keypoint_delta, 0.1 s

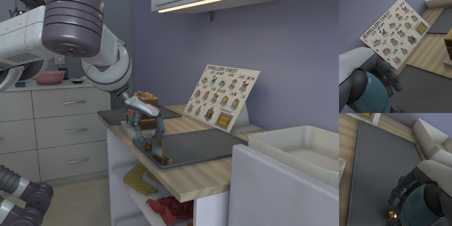R -80 350 1070, 0 100 0, 100 0 -5, 24, tips 21 36 154, 34 80 155, 9 80 155. L -273 118 1597, 5 100 0, -100 5 8, 28, tips 22 -34 153, 34 -83 155, 9 -82 154. Base. Camera 388, 0 23 97, 100 0 0

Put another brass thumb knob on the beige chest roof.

R499507498500500502500500502t500500500i500501500m500501499 L500500500495500500504500499t500500500i500500500m500500500 B500500500
